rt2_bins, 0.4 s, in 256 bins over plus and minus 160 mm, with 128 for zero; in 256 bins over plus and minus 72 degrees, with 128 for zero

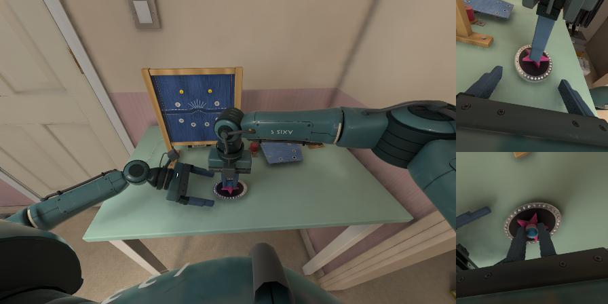R 410 69 38, 0 -1 -100, 12 -99 1, 21. L 395 130 20, 23 -89 -40, -97 -26 0, 98. Base. Camera 112 16 432, 74 15 -66, 19 -98 0

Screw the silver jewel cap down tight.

0 128 128 126 128 128 66 255 128 128 128 128 128 128 27 128 128 128
